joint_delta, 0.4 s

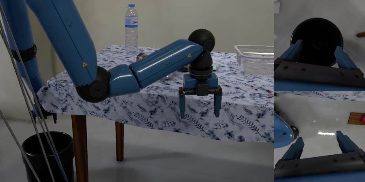R joints 10 15 98 3 -108 111, 531 -286 753, 10 3 -99, 86 -50 7, 94. L joints 65 10 33 -16 -18 -155, 231 581 418, 11 44 -89, 97 -24 0, 94. Torso joints 558. Camera -62 -963 1145, 45 82 -34, 88 -48 1

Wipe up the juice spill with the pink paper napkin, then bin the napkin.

L499451622543430455500
